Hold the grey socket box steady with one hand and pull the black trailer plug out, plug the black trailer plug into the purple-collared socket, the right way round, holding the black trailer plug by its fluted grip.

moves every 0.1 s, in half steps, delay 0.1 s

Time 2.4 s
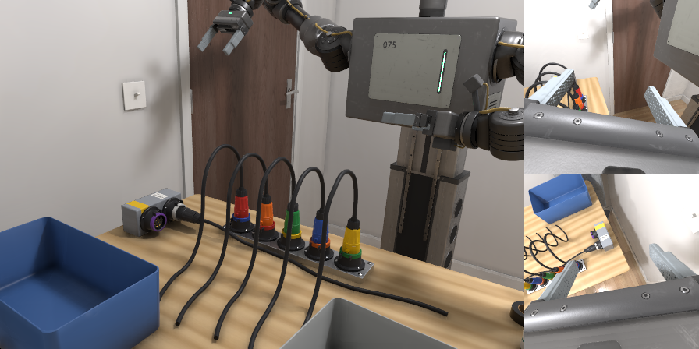C519 R463515551448573455431496573110e511473641 L572544463436507576575525561110e675566405

hold
B501500497
B505500488
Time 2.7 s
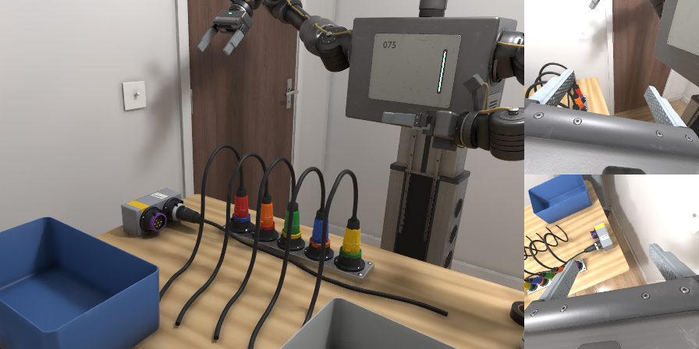C519 R463515551448573456432496573110e511473641 L572544463436507576575525561110e674566405

B510500475
R497500501 B515499462
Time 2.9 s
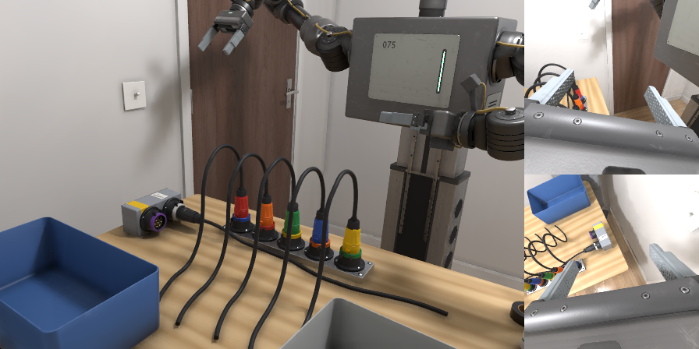C519 R463514555447573457434496575110e513473643 L569544463438507578577525559110e669566401

B519499450
B523499441
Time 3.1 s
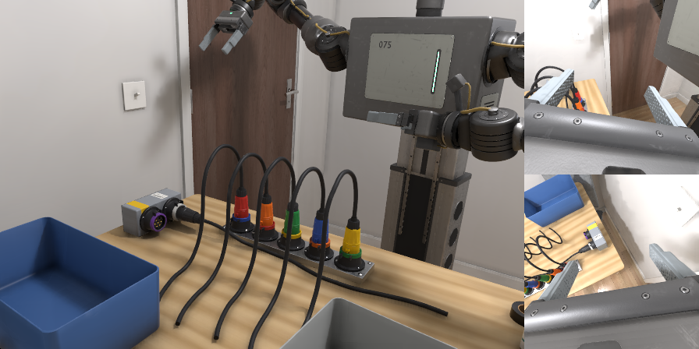C519 R462515562444573461439496579110e518473647 L561544463444507582581525553110e657566395

R499502502 L499500502 B526498433
R501500503 L499500502 B529498425
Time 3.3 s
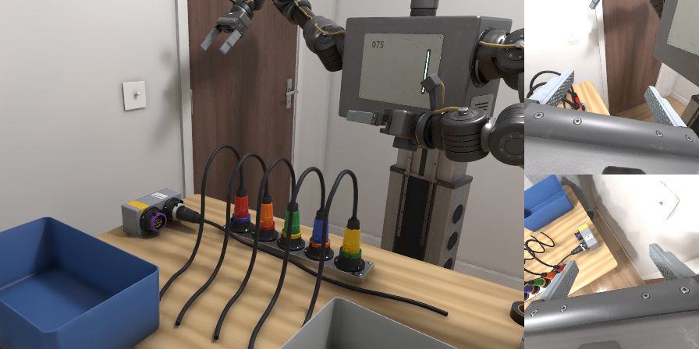C519 R461515573441573466447496585110e525473652 L551544465452507587586525545110e640566388

B530498422
B531498421
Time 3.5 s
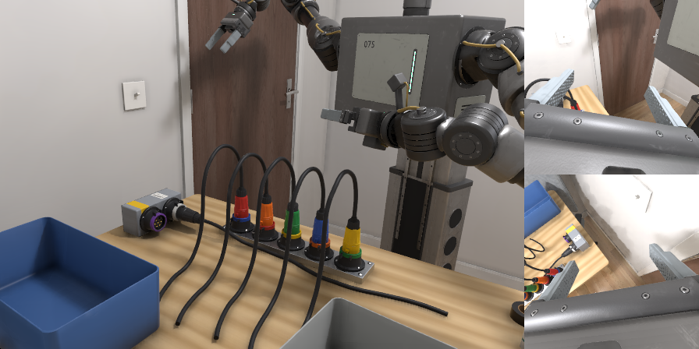C519 R462515585437573473457496590110e535474657 L538544468462507592590525535110e618566382

B532497419
B531498420
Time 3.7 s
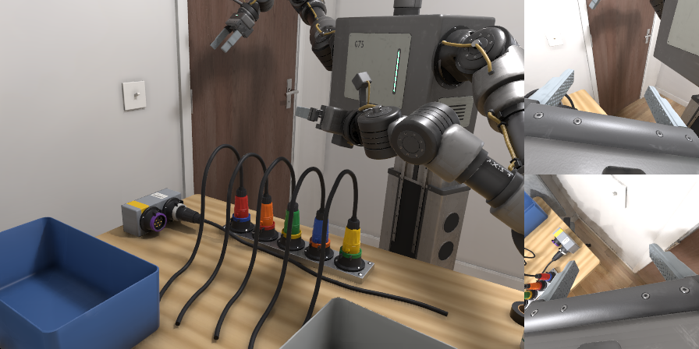C519 R464515598434573481468496595110e545474661 L526544473473507596594525524110e595566377

L499500502 B529498426
B527498432
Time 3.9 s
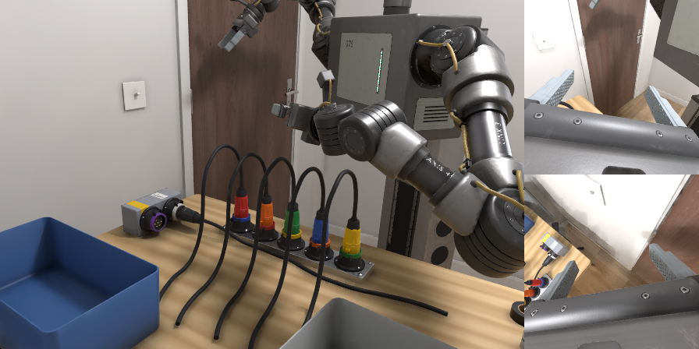C519 R468515613433573490481496598110e555474663 L513545480486507599596525512110e574566376

B524498438
B520499449
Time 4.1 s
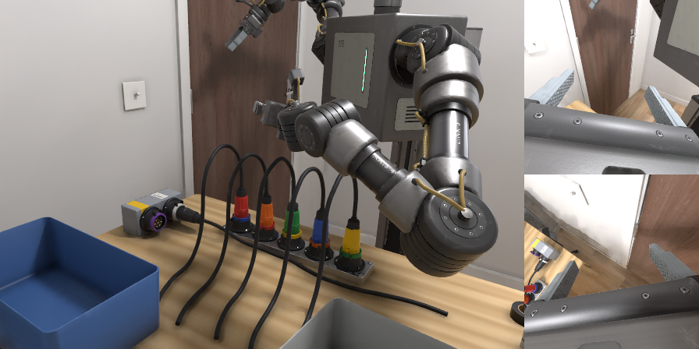C519 R471515620432573494487496599110e563474665 L507545484493507600597525505110e555566377

R501500498 B515499461
B510499474
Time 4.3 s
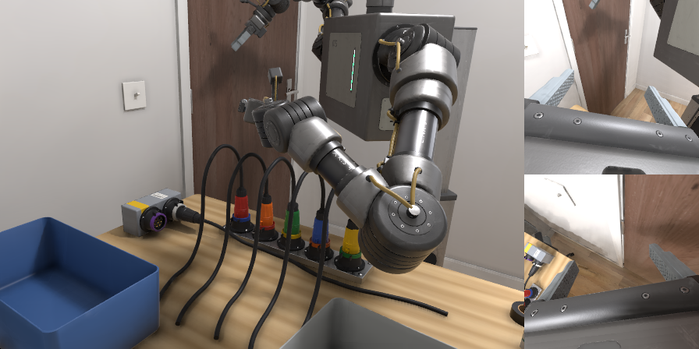C519 R474515626432573498493496600110e569474665 L501545489499507600597525499110e544566378

L502498497 B505499485
R499498497
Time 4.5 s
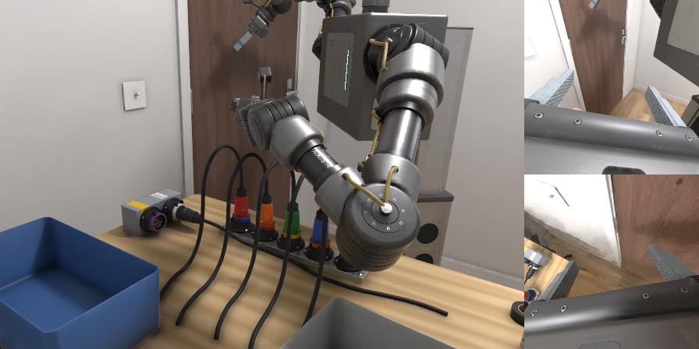C519 R476515628432573500496496600110e571473665 L499544490501507600597525497110e539566379

hold
hold
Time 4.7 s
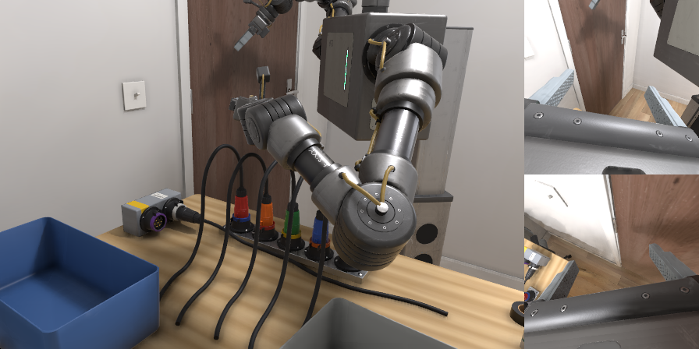C519 R476515628432573500496496600110e571473665 L500544490501507600597525497110e539566379

R500500500
L500500500
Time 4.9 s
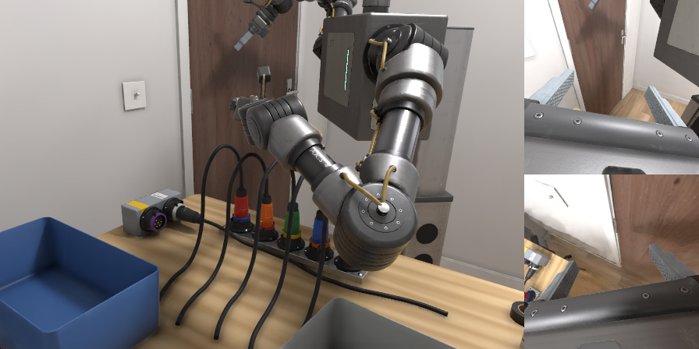C519 R476515628432573500496496600110e571473665 L500544490501507600597525497110e539566379

hold
hold
R493510496496498499469 L491490499495500497460 B500500500
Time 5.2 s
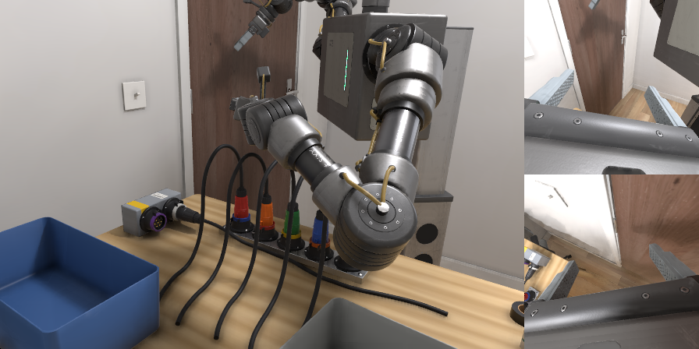C519 R476515628432573500496496600110e571473665 L500544490501507600597525497110e539566379

R485522490491496499500 L481478500491500492460
R473538482485492497500 L467466502484500487460
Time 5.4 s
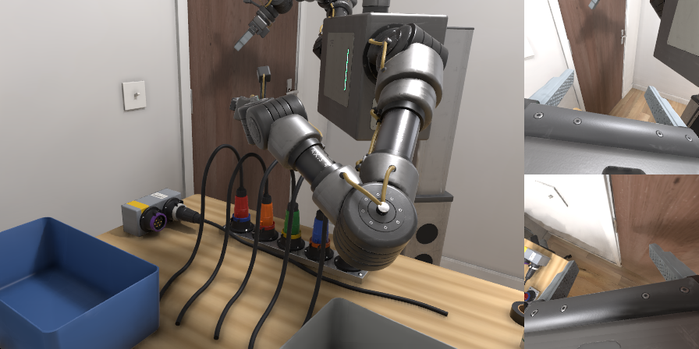C519 R475516627432573498495498600110e569475666 L499543490501509600597524496110e536564379

R466552475481488497500 L458460501480500482460
R456562461476484496500 L451454501475500479460
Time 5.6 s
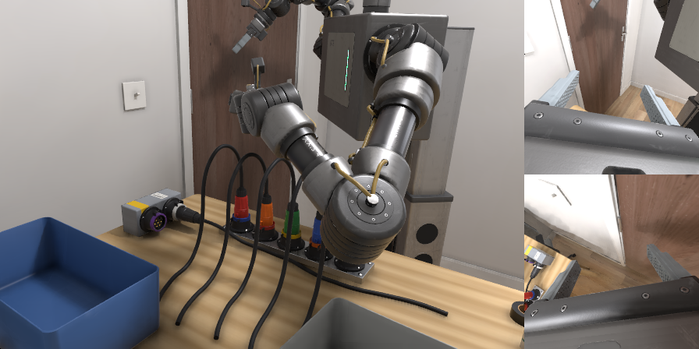C519 R471521624433574490491505599081e565481669 L494538490502516599598517495074e528559379

R452568449473482497500 L447456501472500477500
R450570438474480495500 L447464501469498477500
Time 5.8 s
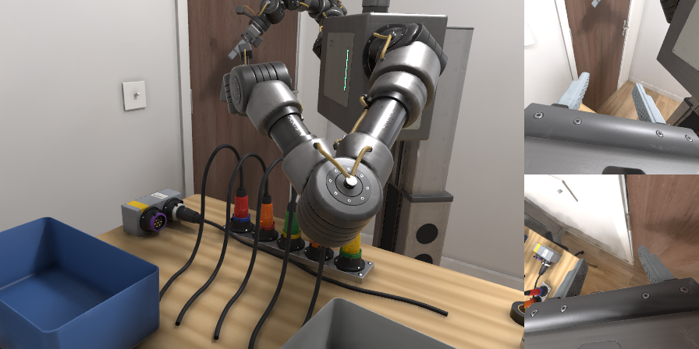C519 R468526621434573482486512598079e558489672 L491535490504523597599510494053e518551381

R450568431476480496500 L450476500468496476500
R453564422479478496500 L452486500468494476500
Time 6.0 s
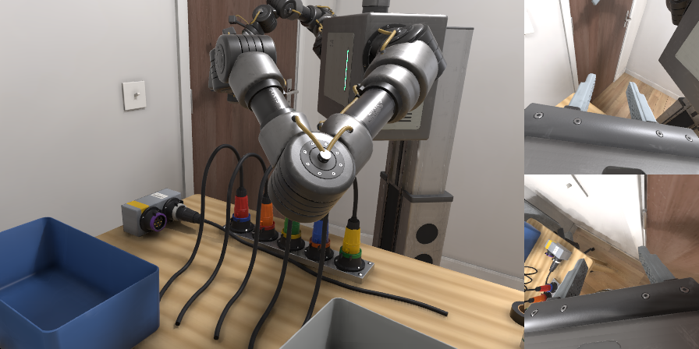C519 R462534615437572471480521596079e550496673 L485532490505533594600501494049e510543384

R457558419481478497500 L454494501469492477500
R462554415483478496500 L458504501469492477500e451420523
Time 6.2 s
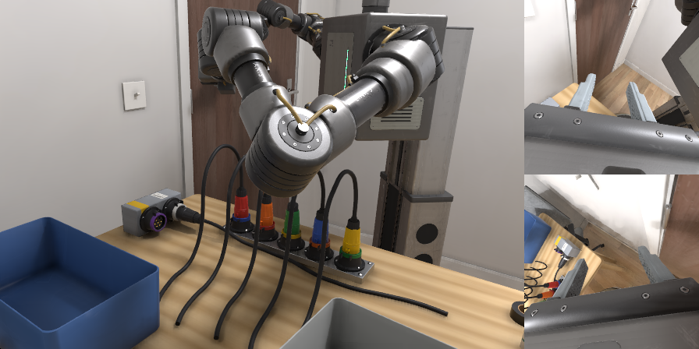C519 R458540607441571461473528592079e542503674 L480531490507542590600492496049e504535387

R463552414485480497500 L461512501467490478500e463410516
R467550409487480498500 L462522499467490478500e468406515
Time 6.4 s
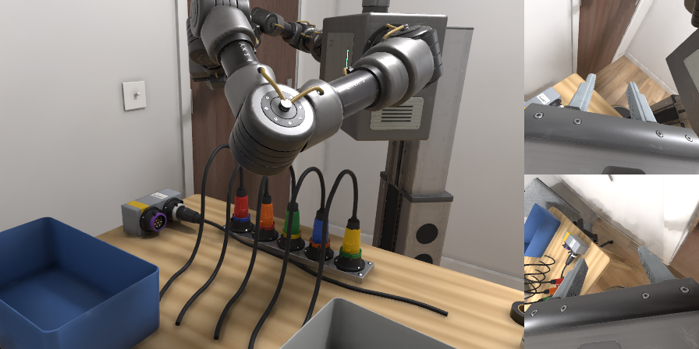C519 R454546598446569452466534588079e532513672 L476531490508551585599484500049e500526388

R471548409488480500500 L465530499467488481500e473416518
R476544405491478499500 L468538501467488481500e475420524
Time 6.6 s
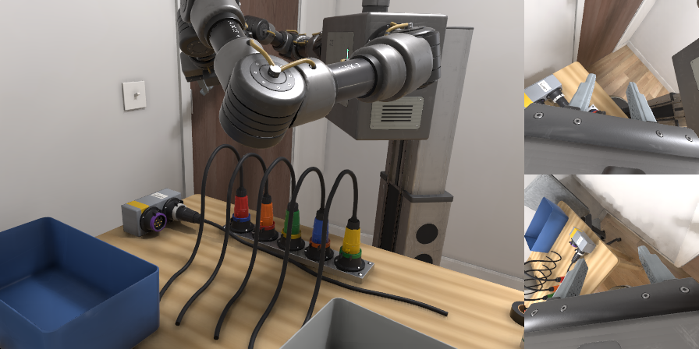C519 R450551589450567446461538584079e524521669 L472534491510560579597477506049e497518390

R477542404494478501500 L471542500467486481500e475426527
R481540401494478501500 L473548501468484484500e478432533
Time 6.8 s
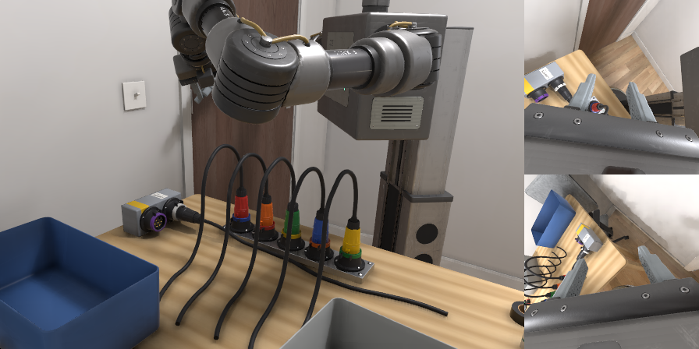C519 R448555579454566440454541579079e515530665 L469538491511568572595471513049e494510393

R486540402496480502500 L474554500467484485500e477438538
R490538402498480503500 L477560499467484485500e475450546
